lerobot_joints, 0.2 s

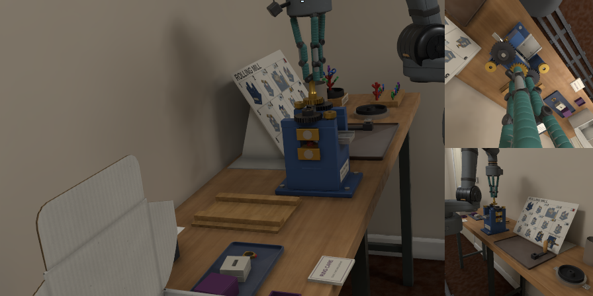R joints 22 -57 2 100 -28 93 97, 436 99 274, 0 -1 -100, -100 1 0, 21. Torso joints 743. Base. Camera 82 1393 511, 41 -87 -28, -91 -39 -12
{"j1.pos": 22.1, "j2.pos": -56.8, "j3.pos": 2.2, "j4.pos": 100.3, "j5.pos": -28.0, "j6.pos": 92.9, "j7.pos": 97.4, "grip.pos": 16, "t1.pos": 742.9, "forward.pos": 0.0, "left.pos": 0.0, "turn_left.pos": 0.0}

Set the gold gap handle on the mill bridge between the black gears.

{"j1.pos": 22.2, "j2.pos": -56.9, "j3.pos": 2.0, "j4.pos": 100.5, "j5.pos": -27.9, "j6.pos": 92.7, "j7.pos": 97.4, "grip.pos": 10, "t1.pos": 743.0, "forward.pos": 0.0, "left.pos": 0.0, "turn_left.pos": 0.0}
